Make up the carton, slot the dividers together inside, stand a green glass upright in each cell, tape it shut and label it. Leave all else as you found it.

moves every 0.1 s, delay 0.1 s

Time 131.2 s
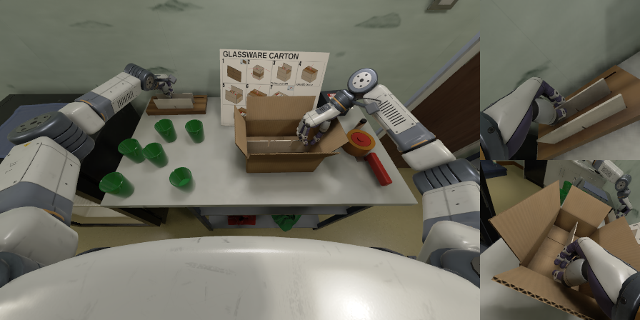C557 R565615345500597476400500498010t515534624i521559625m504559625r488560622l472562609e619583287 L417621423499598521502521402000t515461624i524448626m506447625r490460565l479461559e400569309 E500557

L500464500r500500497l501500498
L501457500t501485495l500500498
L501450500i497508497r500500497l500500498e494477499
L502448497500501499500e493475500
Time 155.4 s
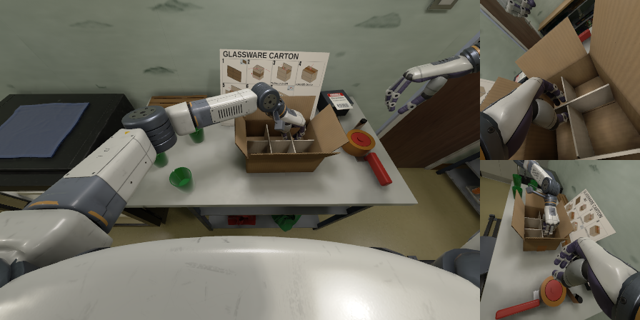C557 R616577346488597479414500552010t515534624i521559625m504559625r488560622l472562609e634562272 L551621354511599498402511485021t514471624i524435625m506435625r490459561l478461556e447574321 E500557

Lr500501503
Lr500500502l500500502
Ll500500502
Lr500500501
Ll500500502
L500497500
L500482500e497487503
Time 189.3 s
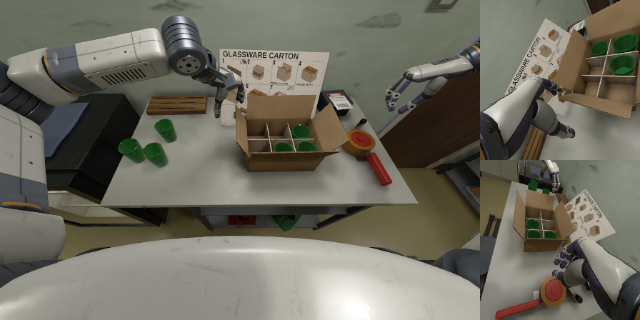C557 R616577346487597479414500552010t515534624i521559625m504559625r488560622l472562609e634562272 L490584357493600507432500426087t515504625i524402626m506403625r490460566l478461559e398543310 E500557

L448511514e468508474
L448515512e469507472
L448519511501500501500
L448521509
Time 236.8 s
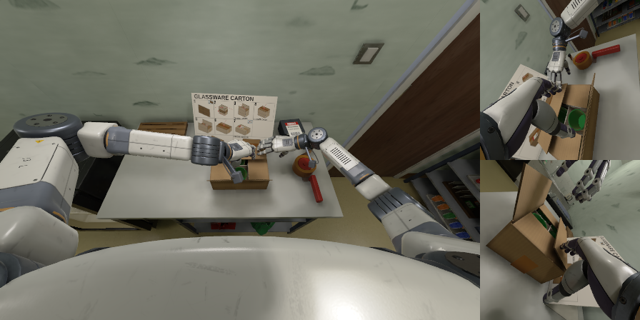C557 R538659361466591523406466496096t516487623i523606624m504607626r487607622l472605602e604607281 L504629329504600509427509432087t515504624i520402626m504401625r488400622l472399604e401571310 E500557

R497510501489499501500 L508503489504474496500t500490501i500504501m500503500r500505500l501504502
R497509500491500501500i499499500 L509503488504474496500t500499500i500501500m499500500e533531502
R498508500493500500500 L509503488505474496500t500494500i500505500m500503500r500505500l500504502e537529502
R498508499494500500500i499499500 L509503488505475497500t500499499i500503499m500505500r500504500l500503501e540529500
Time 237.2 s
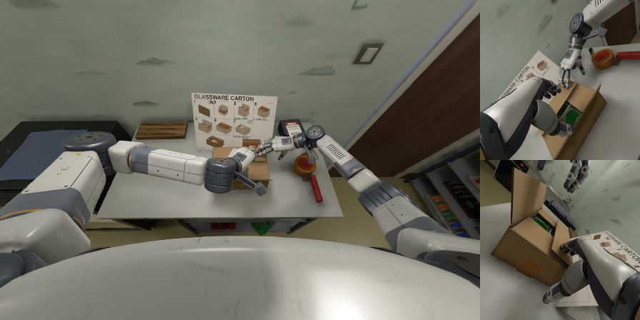C557 R537662361463592508407463500096t516487623i523605624m504607626r487607622l471605602e599607285 L508630324505598517457518411078t515498625i521405626m504404625r488405622l472404607e412585310 E500557

R498508499494500499500 L507510490504478497500i500504500m500505500e536528496
R498506500496500499500i499499501 L504525497502486499500t500497500m500502500e521523493
R498505500 L501532502501494500500t500501500m500502500e507516492
Ri498498500m500498500 L499522502l500501501
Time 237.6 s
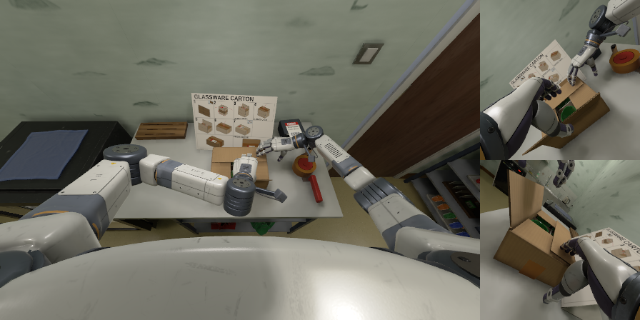C557 R537663360461592502408461503096t516487623i522606624m504608625r487607622l472605602e597607288 L510635321504597524486524404072t515496624i521409626m504408625r488409622l472407608e424595309 E500557

hold
R498504500m501497500
Ll500499500
Ri499497501m501498501
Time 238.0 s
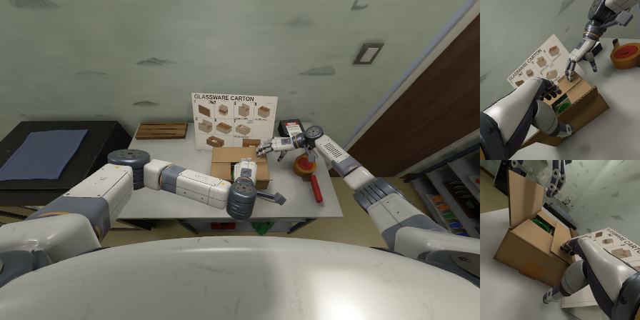C557 R537663360461592502408461503096t516487623i521605624m504607624r487607622l472605602e597607288 L511640321503597524487524404072t515497624i521409626m504409625r488409622l472408608e425598307 E500557

Ri499495502
Ri499493502
Rm501497501 L499500502
Ri499493502
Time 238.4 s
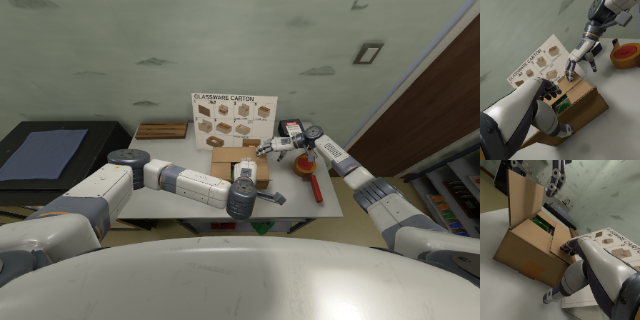C557 R537663360461592502408461503096t516487623i521604624m504606625r487607622l472605602e597607288 L511640321503597524487524404072t515497624i521409626m504409625r488409622l472408608e425598307 E500557

Ri499492502
Ri499491502
Ri499491502m500499501
Ri499491502
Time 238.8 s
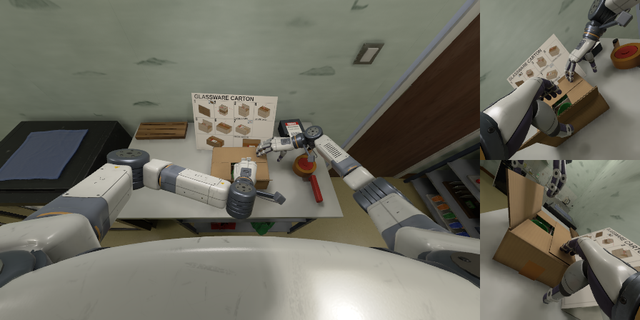C557 R537663360461592502408461503096t516487623i521602625m504605625r487607622l472605602e597607288 L510640321503597524487524404072t515497624i521409626m504409625r488409622l472408608e425597307 E500557

Ri499490502
hold
hold
Ri499490502m500501500
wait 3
L500500514
L500498526498500500500
Rm500501500 L499496533495499501500e494486507
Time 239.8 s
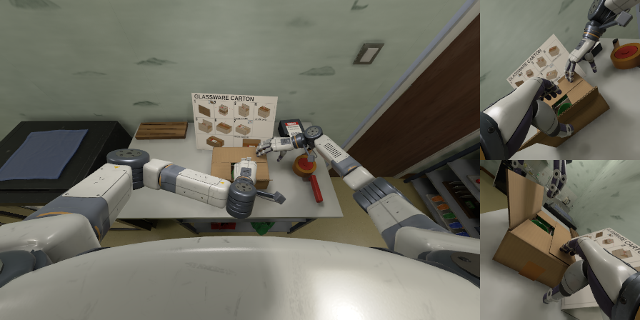C557 R536663360461592502408461503096t516487623i520601625m504606626r487607622l471605602e597607288 L511640323503597524486524404072t515497624i521409626m504409625r488409622l472408608e424597308 E500557

L500496534492500501500t500497500i500503500m500503500r500503500l500502501e496484509
L500499534491500501500t500493500i500502500m500502500r500505500l500504501e497485508
L500503533491500501500t500485500i500505500m500503500
L499509532492500501500t500479500i500507500m500503500
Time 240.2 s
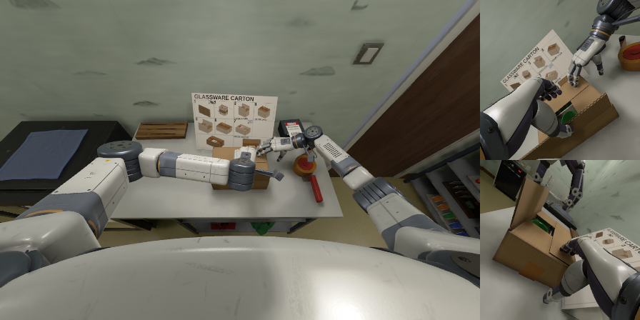C557 R536663360461592502408461503096t516487623i520601625m504607626r487607622l472605602e597607288 L510639336502599515486515402071t515498624i521411626m504411625r488411622l472410609e423591311 E500557

L498516530492500501500
Ri500490502 L495520526493500501500t501484499i500505500m500503500
L492523522495500501500t500493500i500500501m500501500
L488527516497500500500t499501500i500495500m500498500e494503497
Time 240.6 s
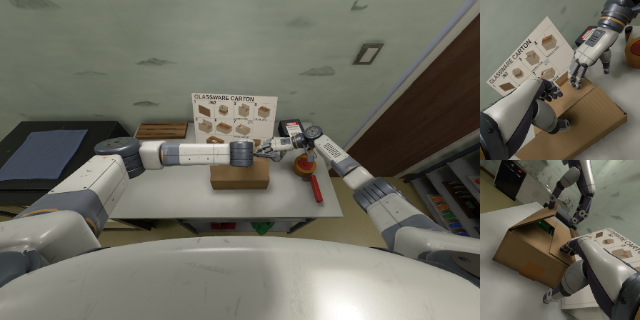C557 R536663361461592502408461503096t516487623i520601625m504607626r487607622l472605602e597607288 L510644346500600503486503401053t516485625i521418626m504414625r488414622l472412609e423590312 E500557

L487529512t497505500i500494500m500497500
L487529508
Ri500490502 L490528504t497494499i500506499m500506500r500508500l500508500
L494520501t498491499
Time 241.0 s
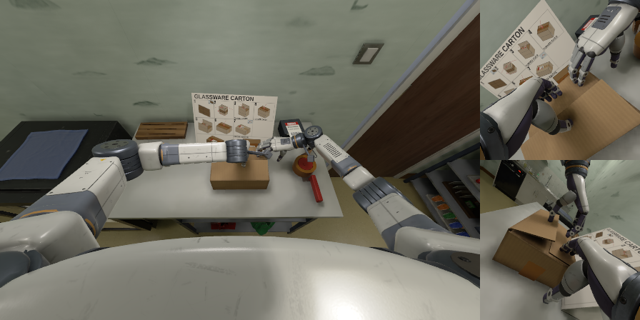C557 R536663361461592502408461503096t516487623i521601625m504607626r487607622l471605602e597607288 L506652351501600500486500401059t518487625i521413626m504413625r488414622l472412609e420591310 E500557

Lt498490499i500507499m500507499
Lt498489499i500505500m500505500r500504500l500503500
Lt499488499i500506500m500505500r500503500l500503500
Ri500491502 Lt499488499i500506500m500505500l500502500
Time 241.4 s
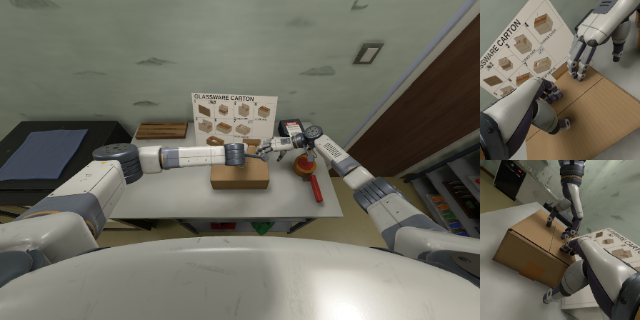C557 R536663361461592502408461503096t516487623i521601625m504607626r487607622l472605602e597607288 L504657352501600500486500401046t517482624i521421625m504420625r488422622l472420609e420593309 E500557

L499504500t500489498i500507499m500506499
Lt500489498i500507499m500506499
Ri500491502 Lt500493498i500506499
Lt499500500i500502500m500501500
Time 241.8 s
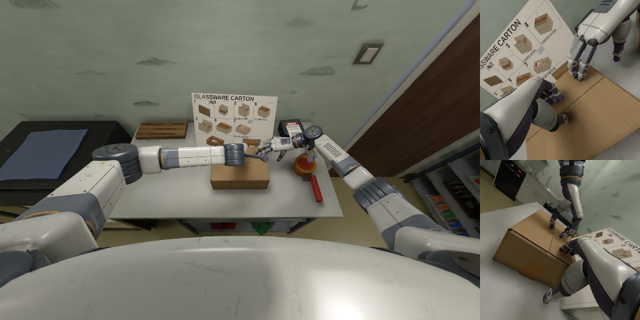C557 R536663361461592502408461503096t516487623i521601625m504607626r487607622l472605602e597607288 L504657352501600500486500401027t517470622i521429624m504427624r488424622l472422609e420593309 E500557

Lt499505502i500498501m500499501
R502491500 Lt499508502i500497501m500498501
R502471499t499503502i500488503m500496500r500497500l501498501 Lt499509502i500496501
R510459495502500497500t499502501i500492502m500497500r500498500e529484491 Lt499509501
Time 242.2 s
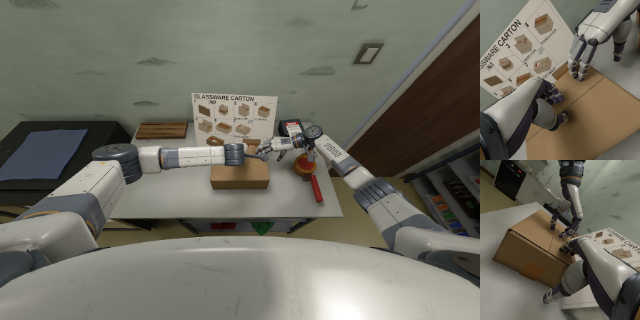C557 R537662360462592502408462503096t516487623i521597626m504607626r487607622l472605602e598607287 L504657352501600500486500401024t516469622i521431625m504428625r488424622l472422609e420593309 E500557

R521462487506500495500t500504501i500506499m500499499l500499500e538481481 Lt499508501i500496500m500498500
R533472478509501493500t500503501i500510498m500498500r500497500l500498501 Lt499507501
R540479474511501492500t500503501m500499500r500499500l500501500
R544482472512501492500t500503501i500504499r500495500l500497502 Li500496501
